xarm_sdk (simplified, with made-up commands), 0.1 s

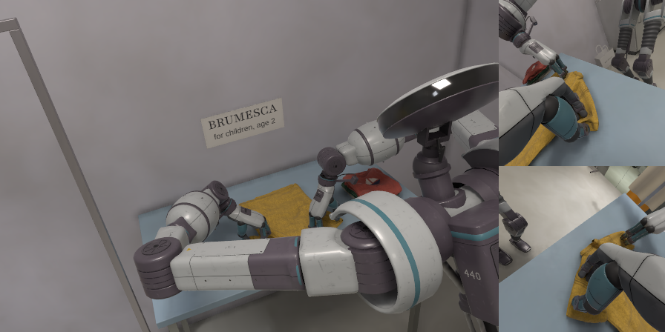R 577 -28 32, 5 -34 -94, -12 93 -34, 45, tips 21 25 153, 30 90 155, 6 91 154. L 646 250 22, -2 -1 -100, 38 93 -1, 15, tips 22 -39 153, 30 -73 155, 6 -75 155. Base. Camera -385 609 1030, 80 -30 -53, -42 -90 -13
right.set_servo_cartesian([577.3, -27.6, 31.6, -160.2, 0.1, -172.4])
right.set_gripper_position(323)
right.move_thumb(21.3, 25.1, 153.2)
right.move_index(30.0, 90.3, 154.7)
right.move_middle(6.0, 91.0, 154.4)
left.set_servo_cartesian([646.1, 249.7, 21.5, -179.2, -0.6, 157.8])
left.set_gripper_position(106)
left.move_thumb(21.8, -38.8, 153.5)
left.move_index(29.8, -73.4, 155.3)
left.move_middle(5.7, -74.7, 154.5)
base.move(0.0, 0.0, 0.0)

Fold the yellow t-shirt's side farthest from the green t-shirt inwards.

right.set_servo_cartesian([577.8, -27.7, 30.6, -160.1, 0.1, -172.4])
right.set_gripper_position(325)
right.move_thumb(21.6, 24.7, 153.1)
right.move_index(30.1, 91.5, 154.9)
right.move_middle(5.9, 91.6, 154.4)
left.set_servo_cartesian([645.3, 249.3, 18.5, -179.4, -0.7, 157.8])
left.set_gripper_position(38)
left.move_thumb(21.8, -43.8, 153.4)
left.move_index(29.8, -66.0, 154.3)
left.move_middle(5.7, -69.7, 154.5)
base.move(-0.1, 0.0, 0.0)
